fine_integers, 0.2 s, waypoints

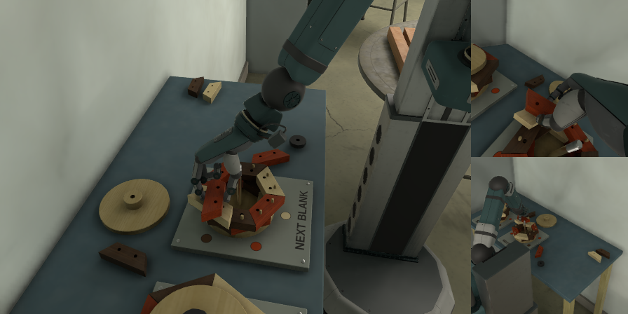R 401 -534 122, 33 1 -94, 12 -99 3, 16, tips 16 26 124, 16 69 125, 7 45 63. Base. Camera 848 -402 631, -73 -15 -66, -19 98 -1
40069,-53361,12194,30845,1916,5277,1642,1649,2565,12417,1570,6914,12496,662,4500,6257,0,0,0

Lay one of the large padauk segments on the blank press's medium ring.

39993,-53277,11189,30907,1901,5235,143,1779,5047,11610,1880,4516,11693,664,4503,6247,7,0,-2
